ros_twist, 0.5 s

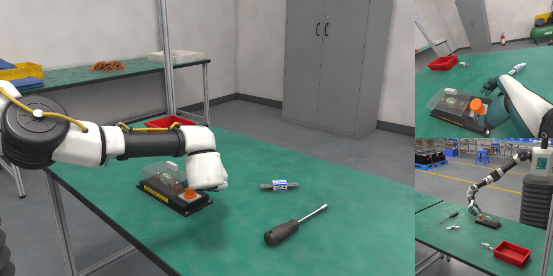R 458 -490 84, 20 74 -64, 96 -27 -1, 50, tips 15 14 124, 24 79 125, 6 80 125, -10 40 66, -22 39 60. Base. Camera -220 -972 513, 79 51 -35, 53 -85 -4

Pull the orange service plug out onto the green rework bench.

twist: {linear: {x: 0.009, y: 0.032, z: -0.061}, angular: {x: 0.00, y: 0.00, z: 0.00}}
gripper: {position: 0.050}
thumb: {thumb_x: 0.000, thumb_y: 0.000, thumb_z: 0.000}
index: {index_x: 0.000, index_y: 0.000, index_z: 0.000}
middle: {middle_x: 0.000, middle_y: 0.000, middle_z: 0.000}
ring: {ring_x: 0.000, ring_y: 0.000, ring_z: 0.000}
little: {little_x: 0.000, little_y: 0.000, little_z: 0.000}
cmd_vel: {linear: {x: 0.000, y: 0.000}, angular: {z: 0.000}}
